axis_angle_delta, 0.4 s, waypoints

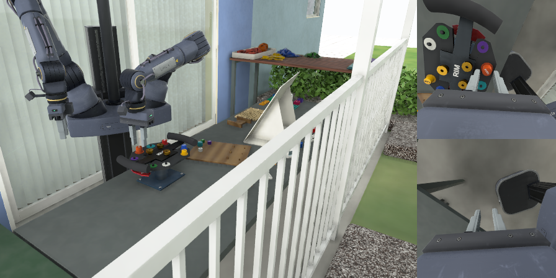R 321 -262 158, 0 0 -100, -96 28 0, 27. L 475 -31 138, 0 0 -100, -76 -65 0, 30. Base. Camera 1523 -305 597, -81 43 -39, 47 88 0

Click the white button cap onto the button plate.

right position: 0.0 0.0 0.0; rotation: -1.00 0.02 -0.01 0.1
left position: -1.9 6.8 2.2; rotation: -0.80 -0.54 -0.26 0.1; gripper: 2.6
base: 0.0 0.0 0.0
